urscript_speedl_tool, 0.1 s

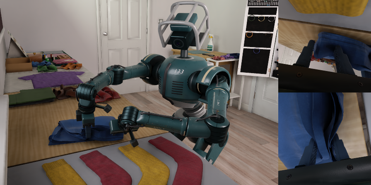R -217 494 992, -9 96 28, 27 29 -92, 32. L -80 497 994, -25 66 71, -95 -2 -31, 42. Base. Camera 1337, 0 30 95, 100 -1 0

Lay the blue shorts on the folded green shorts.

speedl(in_tool([0.002, 0.042, -0.013, -0.28, 0.00, 0.00]), a=5) # right
rq_move(181) # right
speedl(in_tool([0.001, 0.003, -0.102, 0.00, 0.00, 0.00]), a=5) # left
rq_move(158) # left
set_base([0.000, 0.000, 0.00])
